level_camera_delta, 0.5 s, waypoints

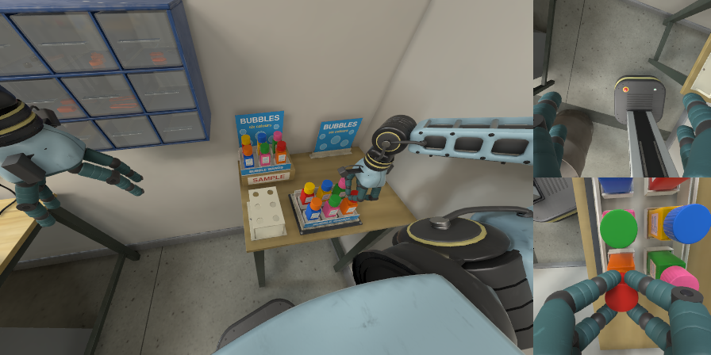R 276 450 321, 1 100 1, -13 -1 99, 2, tips 19 -8 130, 19 10 130, -19 12 130, -19 -12 131. L -306 261 181, 0 100 0, 89 0 46, 112, tips 19 66 131, 19 -66 131, -19 -66 131, -19 66 131. Base. Camera 577, 0 76 65, 100 0 0

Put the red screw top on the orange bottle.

R500506500500500502498t500507497i500488494m500487494r500515493 L500500500500500500500 B500500500
